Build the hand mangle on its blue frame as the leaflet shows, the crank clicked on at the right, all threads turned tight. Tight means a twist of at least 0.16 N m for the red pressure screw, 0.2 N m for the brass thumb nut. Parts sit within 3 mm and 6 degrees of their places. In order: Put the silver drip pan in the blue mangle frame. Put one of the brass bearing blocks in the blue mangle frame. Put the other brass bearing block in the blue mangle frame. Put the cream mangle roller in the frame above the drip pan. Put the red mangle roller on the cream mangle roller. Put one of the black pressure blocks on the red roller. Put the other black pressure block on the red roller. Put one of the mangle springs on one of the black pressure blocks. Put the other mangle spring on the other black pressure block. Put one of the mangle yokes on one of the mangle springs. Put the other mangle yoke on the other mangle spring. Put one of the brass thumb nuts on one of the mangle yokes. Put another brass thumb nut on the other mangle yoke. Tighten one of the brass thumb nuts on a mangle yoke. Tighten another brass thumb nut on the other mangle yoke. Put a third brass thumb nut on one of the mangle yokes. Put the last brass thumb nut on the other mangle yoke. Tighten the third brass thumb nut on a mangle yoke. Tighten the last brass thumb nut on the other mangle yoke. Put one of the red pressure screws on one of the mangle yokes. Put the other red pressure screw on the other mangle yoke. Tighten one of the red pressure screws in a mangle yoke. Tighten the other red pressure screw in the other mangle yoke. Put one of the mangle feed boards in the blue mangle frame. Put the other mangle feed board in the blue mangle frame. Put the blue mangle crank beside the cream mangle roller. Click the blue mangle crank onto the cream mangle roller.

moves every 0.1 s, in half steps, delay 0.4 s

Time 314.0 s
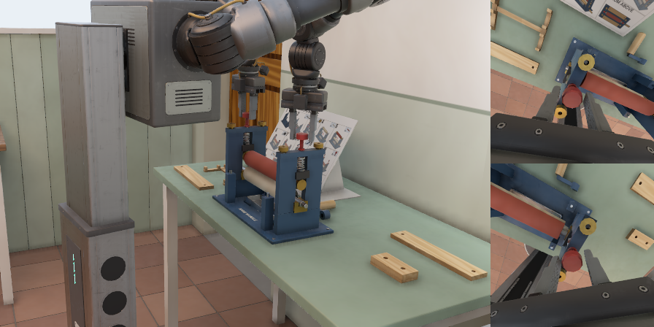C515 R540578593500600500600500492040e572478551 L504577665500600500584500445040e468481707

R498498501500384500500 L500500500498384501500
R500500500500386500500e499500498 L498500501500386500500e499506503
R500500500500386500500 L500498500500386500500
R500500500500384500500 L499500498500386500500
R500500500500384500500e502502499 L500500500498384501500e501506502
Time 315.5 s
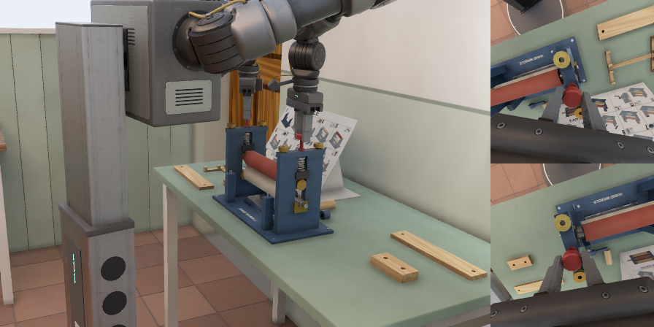C515 R540578594501600500476500597030e573479551 L504577665500600500525500597031e468485709

R500500500501602502500e496494501 L500500500500598500500
R498500501501604502500 L500500500500598500500
R500500500500602500500 L500500500500598500500
R500500500500602500500 L500500500502598499500
R500500500501604502500e498498501 L500500500502596499500e501488496
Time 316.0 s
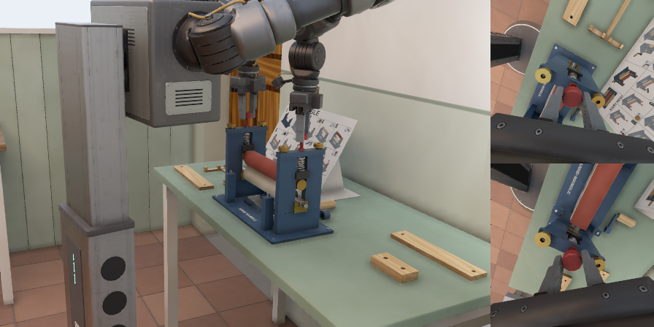C515 R540578594500600500564500577030e573478551 L504578665500600499590500543031e468483708

R500500500501604502500 L500500500500598500500
R500500500501602502500 L500500500500598500500
R501500502501602502500e499498498 L500500500499596498500
R501500502501604502500 L502500499499598498500e498488494
R501500502501604502500 L502500499500598500500
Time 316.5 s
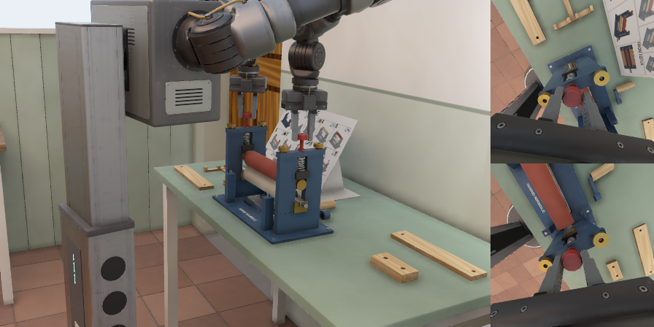C515 R540578593501600500600499503030e572478552 L504578665500600500594500465031e468482707

R503500501501604502500 L502500499499598498500
R503500501501604502500e499498498 L502500499499598498500
R503500501503604501500 L502500499499598498500
R502500499503604501500 L502500499499598498500
R502500499503602501500e499498498 L502500499500596500500e499490496
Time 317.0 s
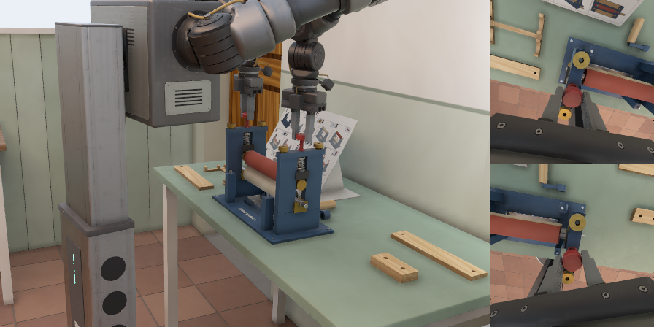C515 R540578594501600500561499421030e572477552 L504578665500600500532500405031e468480706

R502500499502592499500 L502500499500588500500
R502500499500580500500 L502500499500576500500
R502500499500568500500 L502500499500562500500
R502500499502554499500 L502498499500550500500
R502500499501540502500 L502498499500536500500
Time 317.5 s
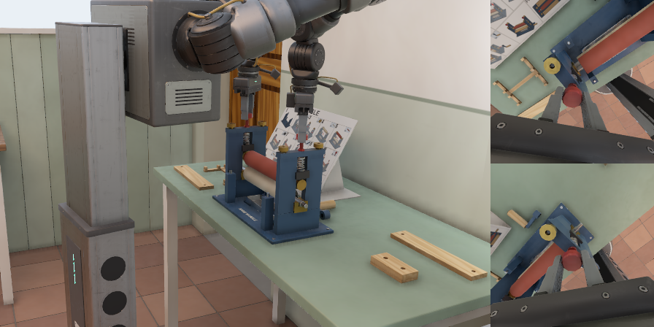C515 R540578594500600500475500403030e572477553 L504578665500600500448500415031e468478705

R500500500501528502500 L502498499499524498500
R500500500500516500500 L502498499500514500500
hold
hold
R500500500500502500511 L500498500499502498510
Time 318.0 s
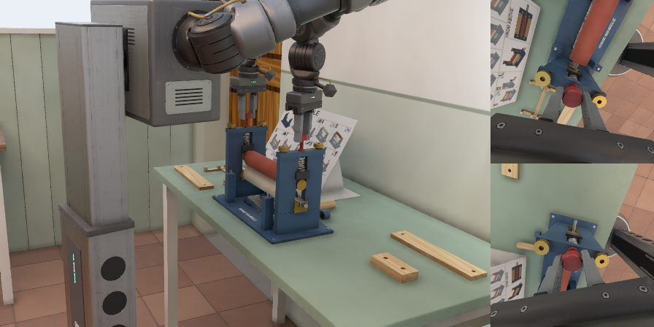C515 R540578594500600500437500422031e572477552 L504578665500600500419500441031e468478705

hold
R500498500
hold
hold
L500498500
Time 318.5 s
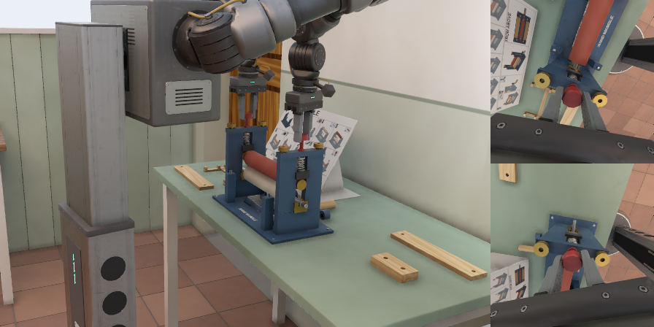C515 R540578594500600500435500424041e572477552 L504578665500600500417500444041e468478705

hold
R500498500
Re496492499
Le501494496
hold
hold
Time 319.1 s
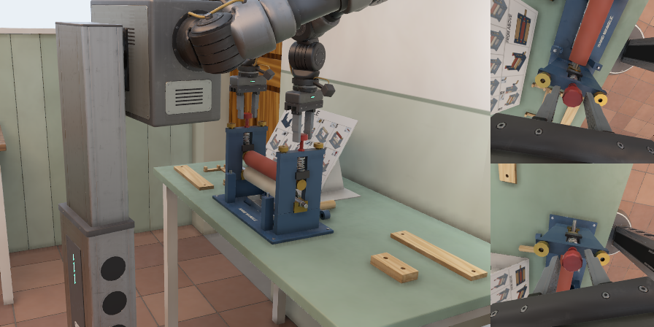C515 R540578594500600500435500424041e572477552 L504577665501600500417500444041e468477705

R503484497500502500500 L498484501
R509466490500506500500 L493466504
R525452475500516500500 L480454515500502500500
R544454455500528500500 L463460527500504500527
R568470434500542500500 L447490543500506500500
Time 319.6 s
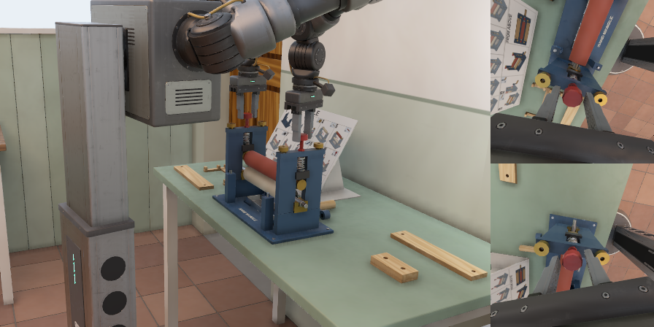C515 R540578594500600500435500424041e571475551 L504577665500600500417500444041e467476705

R589490419500552500500e506512375 L437528556501506502500
R592502418500554500500e502520381 L431560564501508502500
R583504427500550500500e497522399 L428580567501508502500
R558502448500536500500 L425592566500508500500
R534500469498520501500 L426594563500508500500e428594561
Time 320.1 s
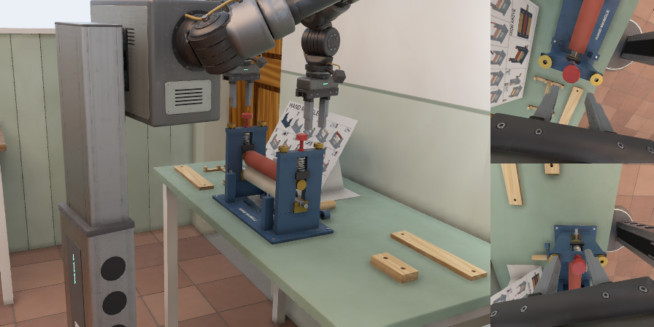C515 R551568582500600500418500443041e572472527 L495571673501600500415501447059e454473712

R514498487497508499500 L428596563500508500500e421604554
L432602561500506500500e419608542
L442608552500506500500e433600527
L454614539e441604520
L472612524502504499500e467596507
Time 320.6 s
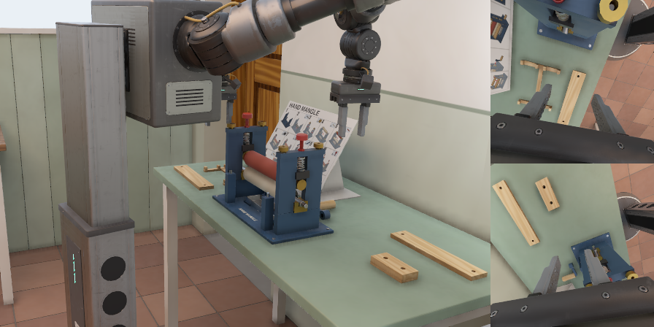C515 R568569568499600500404499472041e571476510 L476593689500600499412500453068e436495728

L487602511
L497574503
L502544499
L502518499
hold
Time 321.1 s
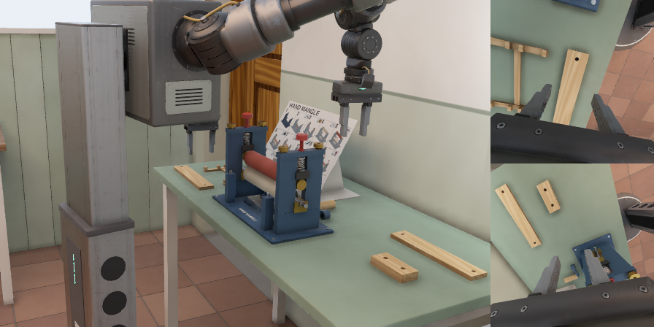C515 R568568568500600500404500472041e571476511 L464622700500600499410499457068e425520732

hold
hold
hold
hold
L502500499
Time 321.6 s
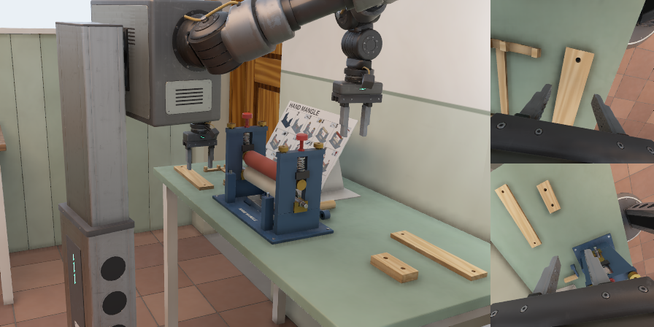C515 R568568568500600500404500472041e571476511 L464630700500600500410500457068e425524731

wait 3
L494500513
L485504530
L473516556
L463528570
L468542562
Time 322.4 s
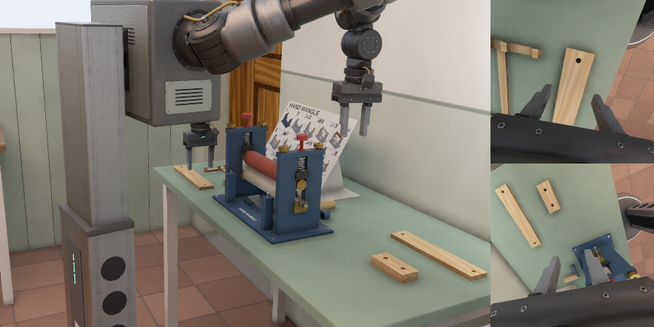C515 R568568568500600500404500472041e571476511 L464630701500600500410500457068e424524731

L480552541
L492546520
L498532505501500502473
L499518498
hold
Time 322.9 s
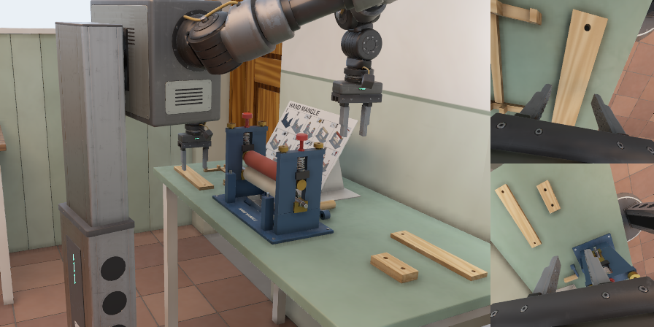C515 R568568568500600500404500472041e571476511 L457639715500600499410500457068e415527732

hold
hold
hold
L500500500
hold
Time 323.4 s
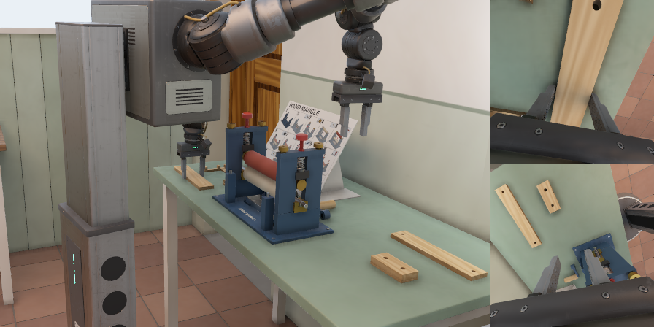C515 R568568568500600500404500472041e571476511 L456643716499600500410499457053e416530731

L500502500
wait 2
L500484500
L500464500e489472506
L500428500e482450508
L500400500
L502380499500500500500
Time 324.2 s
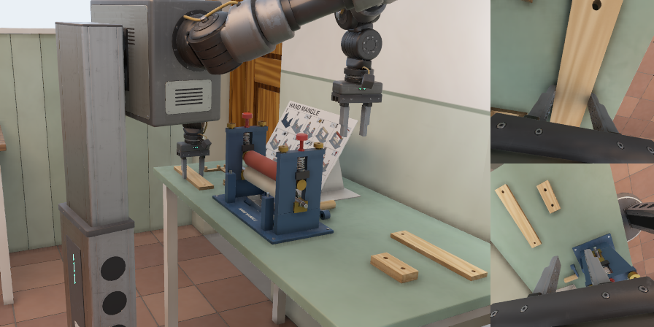C515 R568568568500600500404500472041e571476511 L456643716499600500410499457053e416530731

L503372497
L507372489
L514374478e495432498
L524380460e520430495
L536388443e542430494
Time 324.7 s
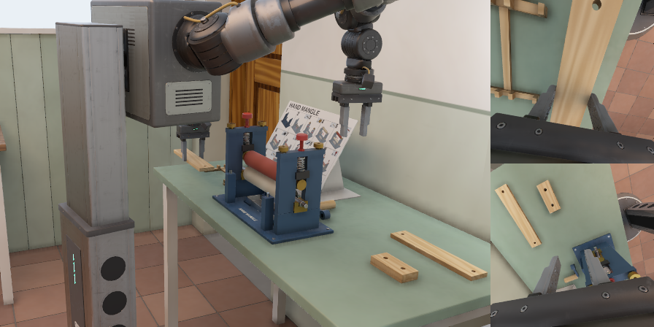C515 R568568568500600500404500472041e571476511 L457620716500600500410500457053e408515733

L544396430e565414486
L547402421e573408479
L544406419e573412471
L544406417
L541406416
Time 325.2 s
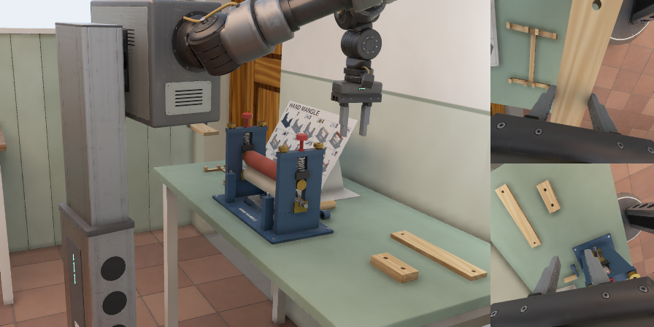C515 R568568568500600500404500472041e571476511 L464586704500600500410500457053e414496731

L542408412500498500500
L542414407e563418444
L544424400e565422438
L545442391e578436431
L547464383e589452425
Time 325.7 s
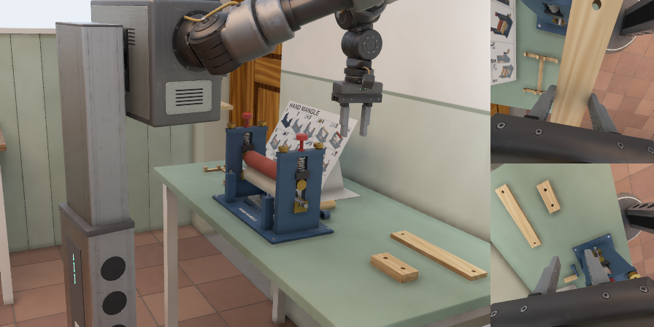C515 R568568568500600500404500472041e571476511 L475562683500600501410500456053e432474722

L546482376e599464418
L544492375e599474411
L539498373e595482406
L536500371e588488400
L534500370e580490394
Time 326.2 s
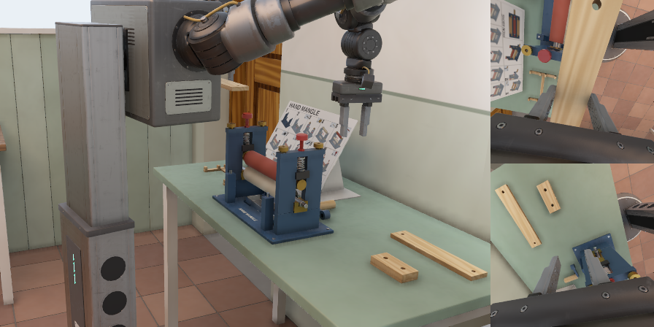C515 R568568568500600500404500472041e571476511 L486549655500600501410500456053e453458702

L531498369e570494389
L527498368e560496386
L524500371e552500385
L521500381497498499500e540502393
L516500397
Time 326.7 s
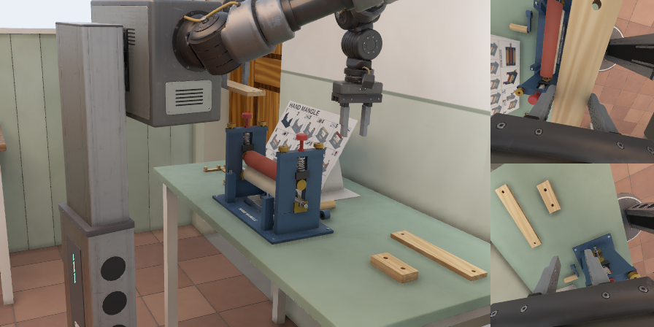C515 R568568568500600500404500472041e571476511 L495549625499600501410500456053e476455675

L509498427
L505498458
L501498483
hold
L500500500
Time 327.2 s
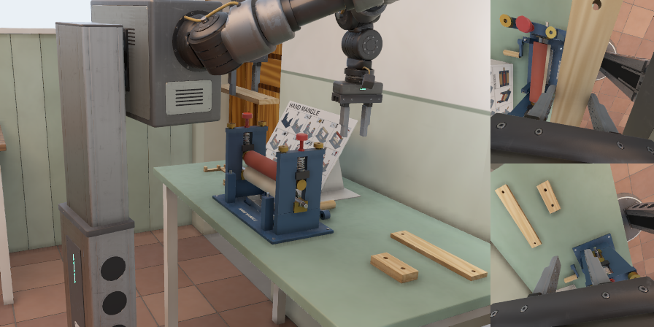C515 R568568567500600500404500472041e571476511 L501549593500600500411500455053e485455650

hold
L501500502
L501500516
L504504537
L509514564
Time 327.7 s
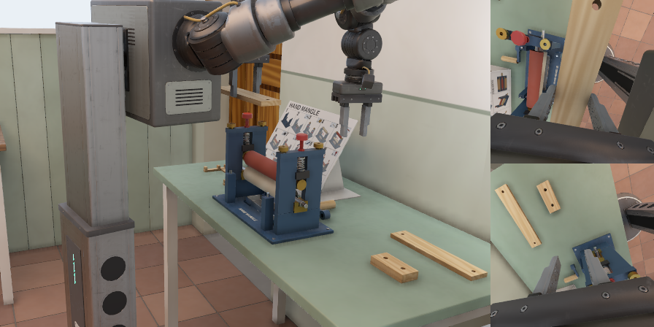C515 R568568568500600500404500472041e571476511 L501549591500600500411500455053e486455648

L513526587
L513542595
L514554590
L511572575503500501500
L508586554e522556535
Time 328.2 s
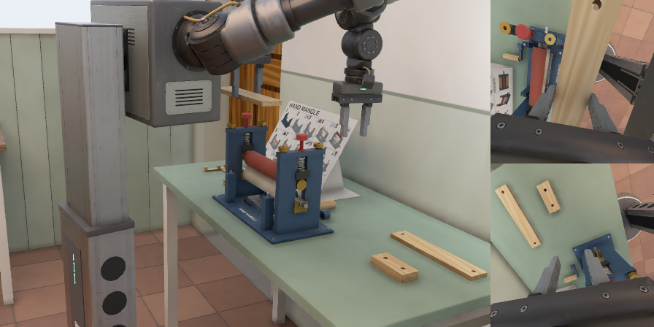C515 R568568567500600500404500472041e571476511 L503551601500600500410500455053e485457659

L505596532e530564515
L501602516e537574504
L499606504e541582497
L500606500e538586493
L499606498e533588491
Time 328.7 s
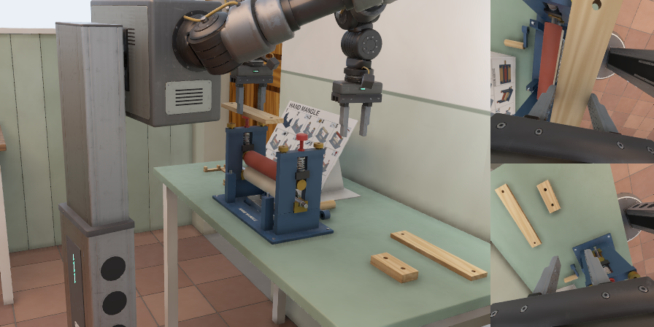C515 R568568568500600500404500472041e571476511 L506573621499600500410499455053e490471671

L499602498e526588491
L500590500e519586500
L498576501e511590507
L498550501e504566511
L498530501e501538504
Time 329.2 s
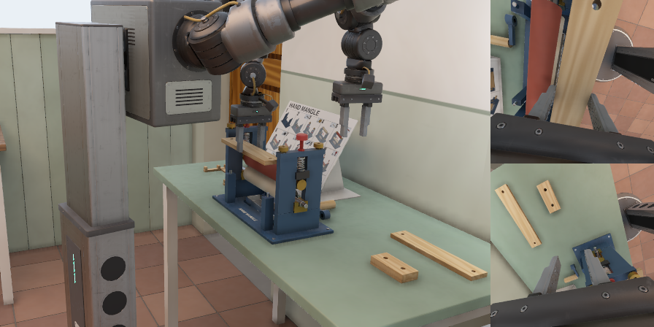C515 R568568568500600500404500472041e571476511 L506601621499600500410499455053e499494669

L500518500e502514499
L499518498
L499518498
L500516500e499524504
L500508500e496524508
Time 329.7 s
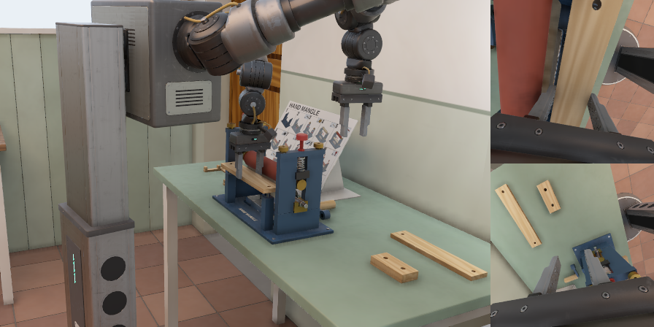C515 R568568568500600500404500472041e571476511 L506614622499600500410499455053e501509671

Le498512505
hold
hold
L500502500500500500510
L500502500500500500505
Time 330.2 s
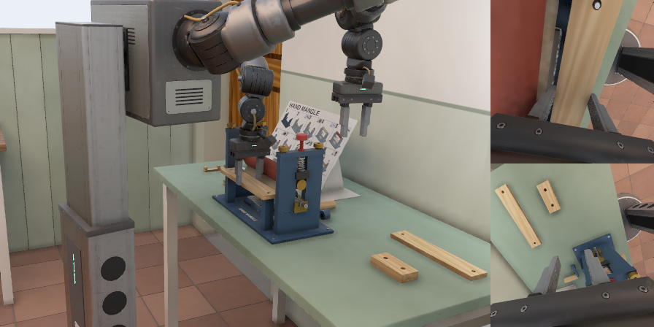C515 R568568568500600500404500472041e571476511 L506617621499600500410499455053e500514671

L500500500
hold
hold
hold
hold
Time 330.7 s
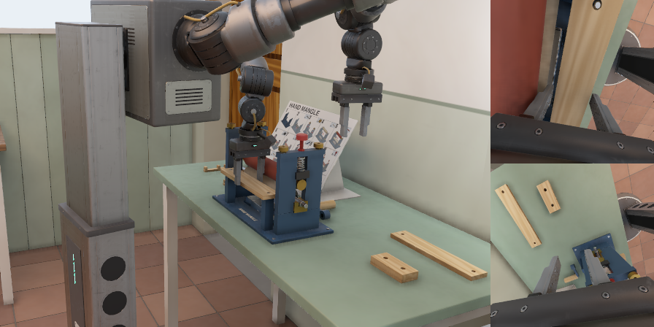C515 R568568568500600500404500472041e571476511 L506617621499600500410499455062e500514671

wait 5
L498500501
hold
hold
hold
R511510496 L497482499
R525522493500498500526 L496458499
R548542486500496500500 L496426506500498500500
R567558479500496500500e516554484 L493400517500496500500
R581572477500494500500e518568483 L486386539500490500500e466396541
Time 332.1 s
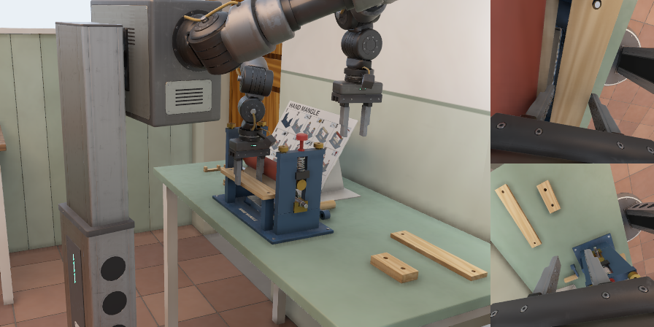C515 R568568568500600500404500472041e572476511 L505617621499600500410499455058e500513672

R586580475501492497500e517568488 L477386556500484500500
R586584475501494497500e516572492 L470392574500478500500
R586584475499494498500e516570503 L464402586501476502500
R588584474499492498500e514570510 L461410596501472502500
R588584474501492497500e512564517 L459420603501470502500
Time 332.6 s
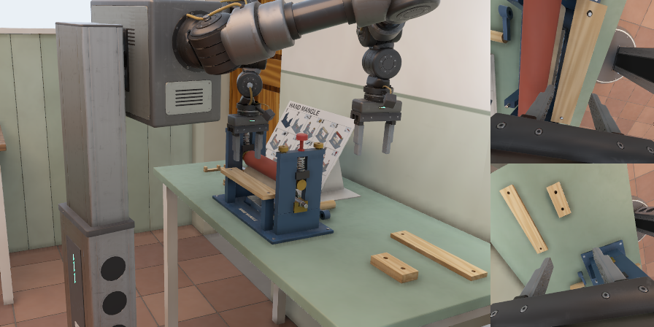C515 R584583563499600500405499468067e576490508 L503594627500600500413500451058e493490680

R588584472501494497500 L455442610501468502500
R588584474499494498500e514564535 L450462619499466503500
R589584476499492496500e512572547 L448484626498464501500
R587582477499492498500e506568561 L448498628500464500500
R581570479501494497500e506570566 L450504625501464502500
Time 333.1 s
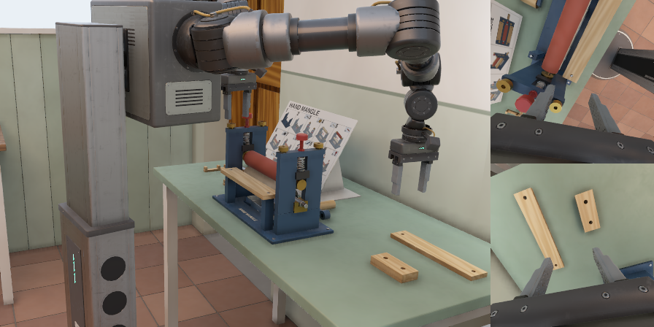C515 R609607555499600500408499462067e579507511 L492569653500600500429500430058e468473703

R571562480501494497500e499574570 L449504623503464501500
R549544483 L452502614503468501500
R529524492 L458502599502472499500
R514508497 L470502572500480500500
L481502544500488500500
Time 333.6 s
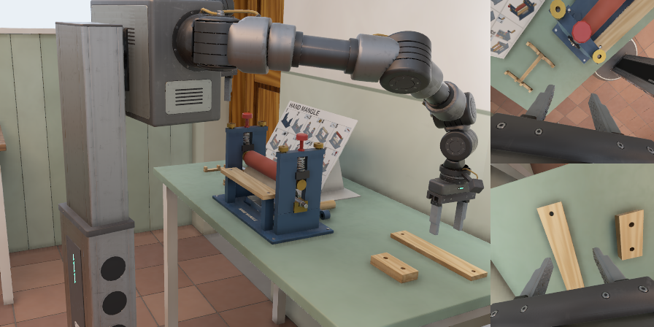C515 R630627549499600500410499456067e581526528 L479567686500600499456499410058e434477722

R503502501499500498500 L494500519503494501500
hold
hold
hold
hold
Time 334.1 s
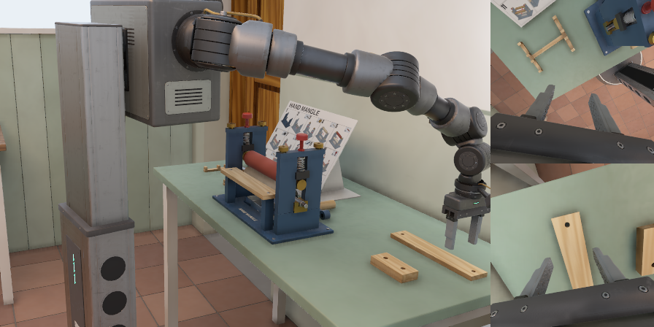C515 R634630548500600500410500456067e580531533 L472568703500600499470499404058e419482727

hold
R498498501
R498498501
R500498500
hold
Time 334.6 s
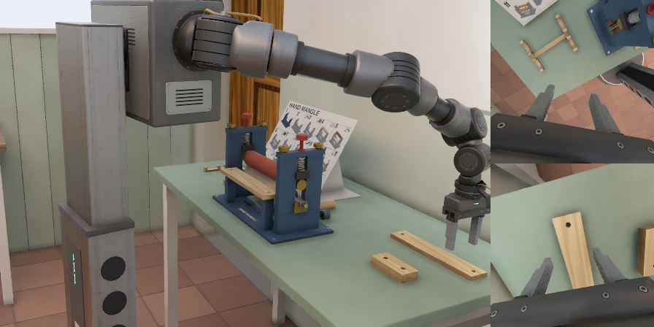C515 R634631548500600500410500456067e580531533 L472568703500600500471500404058e419482727

hold
R491502516
R482506534
R468514555
R461526571
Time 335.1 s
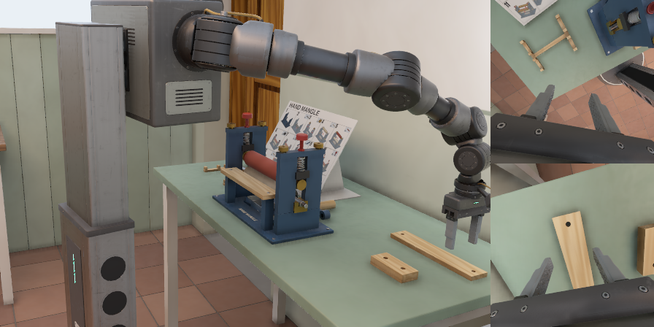C515 R634630548500600500410500456067e580531533 L472568703500600500471500404058e419482727

R466542560
R478554541
R489550518
R498536505500498500474
R499518498
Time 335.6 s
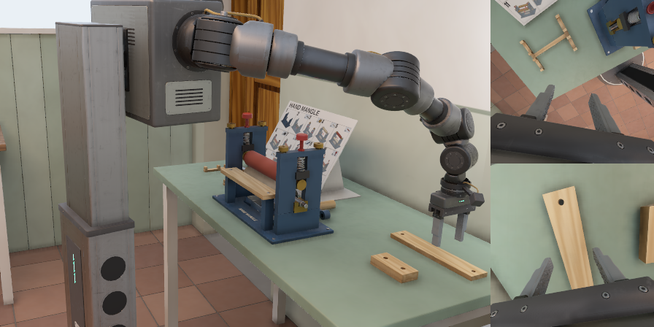C515 R627634561500600500410500456067e580533537 L472568703500600500471500404058e419482727

R500506500
hold
hold
R500502500
hold
